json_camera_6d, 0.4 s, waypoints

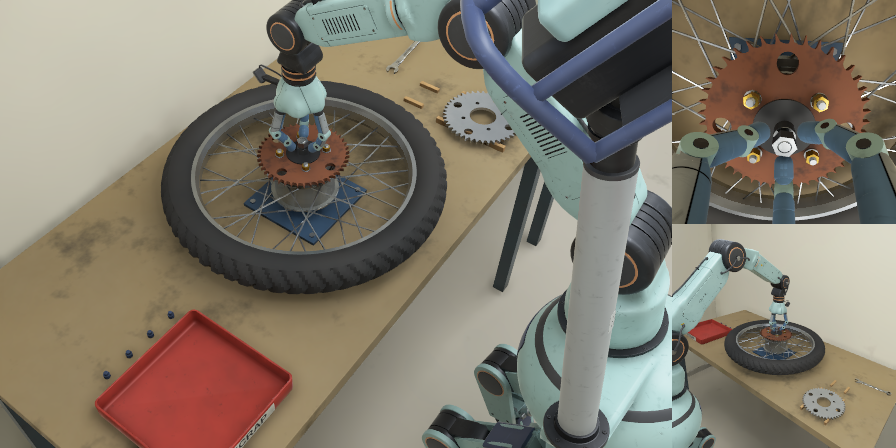R -63 -157 1364, 1 65 76, 90 -33 28, 29, tips 0 -23 147, 20 11 146, -19 11 147. Base. Camera 1083, -1 -66 -75
{"arm": {"position": [-0.063, -0.157, 1.364], "rotation": [-0.436, -0.678, 0.591, 0.900, -0.333, 0.282], "gripper": 0.029, "thumb": [0.000, -0.023, 0.147], "index": [0.020, 0.011, 0.146], "middle": [-0.019, 0.011, 0.147]}, "base": [0.000, 0.000, 0.000]}

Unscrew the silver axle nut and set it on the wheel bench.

{"arm": {"position": [-0.063, -0.157, 1.364], "rotation": [-0.249, -0.731, 0.635, 0.968, -0.192, 0.159], "gripper": 0.029, "thumb": [0.000, -0.023, 0.146], "index": [0.020, 0.011, 0.146], "middle": [-0.020, 0.011, 0.146]}, "base": [0.000, 0.000, 0.000]}
